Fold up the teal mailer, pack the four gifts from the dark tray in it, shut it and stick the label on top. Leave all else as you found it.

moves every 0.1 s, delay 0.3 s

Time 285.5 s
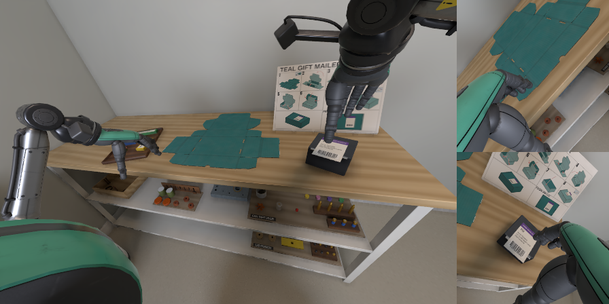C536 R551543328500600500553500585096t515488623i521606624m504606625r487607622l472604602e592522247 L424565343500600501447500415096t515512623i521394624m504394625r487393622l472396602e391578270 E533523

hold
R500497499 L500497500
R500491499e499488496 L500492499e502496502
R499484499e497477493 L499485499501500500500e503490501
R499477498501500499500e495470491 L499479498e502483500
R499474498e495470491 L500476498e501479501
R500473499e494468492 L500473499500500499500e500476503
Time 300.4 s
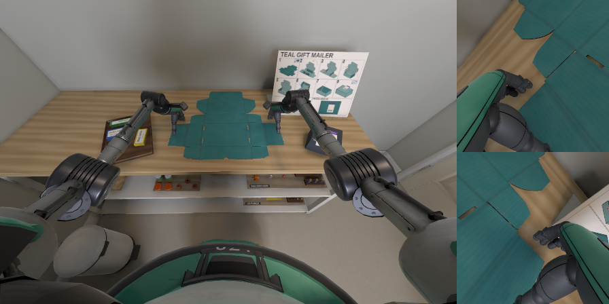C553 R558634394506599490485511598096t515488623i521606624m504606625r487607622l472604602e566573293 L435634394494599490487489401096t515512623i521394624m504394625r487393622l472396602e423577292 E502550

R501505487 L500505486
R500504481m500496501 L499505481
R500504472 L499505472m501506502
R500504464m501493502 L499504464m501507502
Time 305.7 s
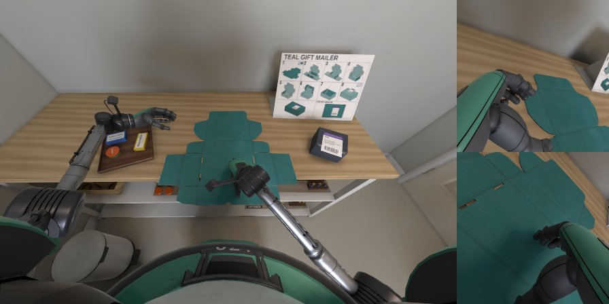C554 R507635319500600499483501599096t515488623i521606624m504606625r487607622l472604602e569605235 L437612379594534493499482402070t515496624i521411626m504410625r488410622l472409608e407583276 E502550

L506502506473487483500
L506502506473487483500
L506501506472488482500e499499500
L506501506472488482500e499498500
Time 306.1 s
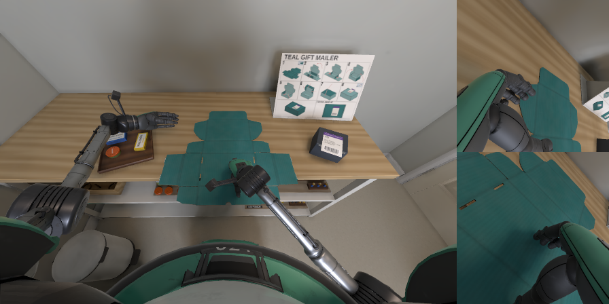C554 R507635319500600499483501599096t515488623i521606624m504606625r487607622l472604602e569605235 L439612382600509503507445417070t515496624i521411626m504410625r488410622l472409608e409583277 E502550

L506501505472487483500
L508498506472487482500
L508498506473487482500
L507508505477489485500
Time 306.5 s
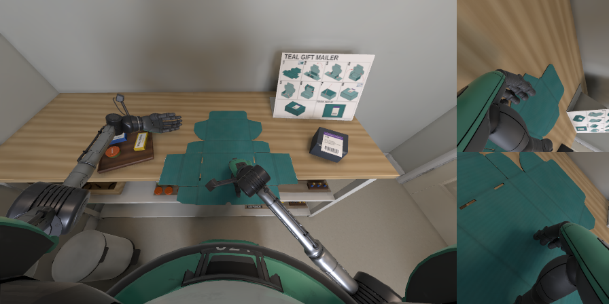C554 R507634319500600499483501599096t515488623i521606624m504606625r487607622l472604602e569605235 L441612385598490519503418442070t515496624i521411626m504410625r488410622l472409608e409582277 E502550

L504520502482492489500
L502516501490496494500
hold
hold
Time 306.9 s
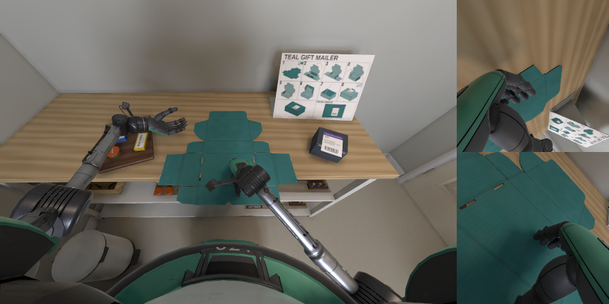C553 R507634319500600499483501599096t515488623i521606624m504606625r487607622l472604602e569605235 L444614388588479542489404474070t515496624i521411626m504410625r488410622l472409608e409583277 E502550

hold
hold
hold
L499500500
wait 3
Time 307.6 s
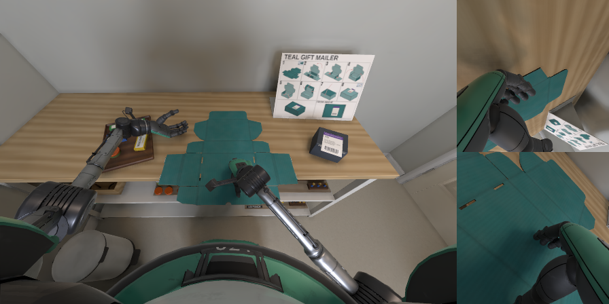C554 R507635319500600499483501599096t515488623i521606624m504606625r487607622l472604602e569605235 L444616388587478545487403479070t515496624i521411626m504410625r488410622l472409608e411584278 E502550

R501507499
R501513498501500500500
R501512498504500500500
R501506498508500500500
R501504497512500500500
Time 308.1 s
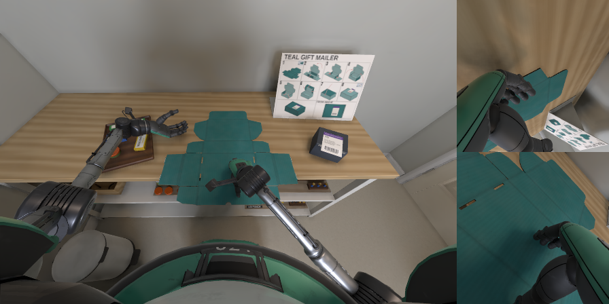C554 R507635319500600499483501599096t515488623i521606624m504606625r487607622l472604602e569605235 L444616388587478545487403479070t515496624i521411626m504410625r488410622l472409608e411584278 E502550

R500505496515500500500
R500506496517501500500
R500506497517501500500
R501506498514500500500
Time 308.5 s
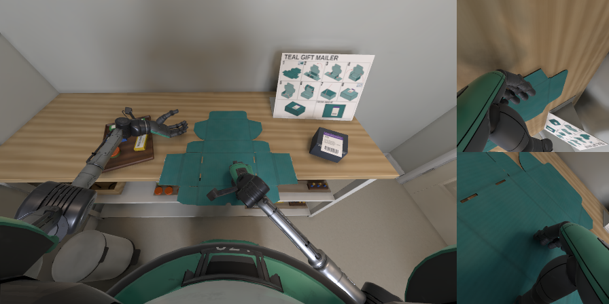C553 R508639319500600510483490598096t515487623i521606624m504606625r487607622l472604602e572604230 L444616388587478545487403479070t515496624i521411626m504410625r488410622l472409608e411584278 E502550

R500505498511499500500
hold
R500502500502500500500t500501500
hold
